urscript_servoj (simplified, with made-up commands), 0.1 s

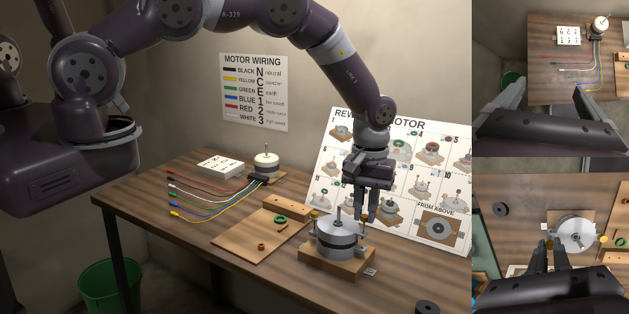R joints 39 59 21 62 -2 38 -47, 438 -505 141, -2 -1 -100, -15 99 -1, 17. L joints 22 3 39 122 117 19 31, 402 256 293, 48 -11 -87, -22 -98 1, 94. Torso joints 881. Base. Camera -279 -745 571, 72 58 -37, 61 -79 -5
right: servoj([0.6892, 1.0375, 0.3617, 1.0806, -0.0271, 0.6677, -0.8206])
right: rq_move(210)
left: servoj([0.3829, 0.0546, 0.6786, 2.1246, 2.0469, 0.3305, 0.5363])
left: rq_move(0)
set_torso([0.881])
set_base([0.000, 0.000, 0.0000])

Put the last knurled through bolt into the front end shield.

right: servoj([0.6881, 1.0524, 0.3627, 1.0712, -0.0274, 0.6601, -0.8190])
right: rq_move(255)
